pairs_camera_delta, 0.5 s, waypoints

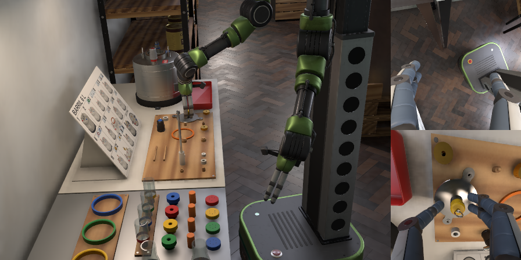R -34 -74 1918, 7 91 41, 17 39 -91, 44, tips 0 -31 146, 12 30 147, -12 30 147. L 259 170 1471, -20 74 65, 35 -56 75, 126, tips 0 75 145, 12 -74 147, -12 -74 147. Base. Camera 868, -6 -88 -47

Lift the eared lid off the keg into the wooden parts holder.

R: position x=-8 y=-42 z=-26 rotation rx=-2.0 ry=-2.6 rz=-2.4 grip=+1 thumb thumb_x=+0 thumb_y=-1 thumb_z=+0 index index_x=+0 index_y=+0 index_z=+0 middle middle_x=+0 middle_y=+1 middle_z=+0 | L: position x=+0 y=+0 z=+0 | base forward=+0 left=+0 turn_left=+0.0
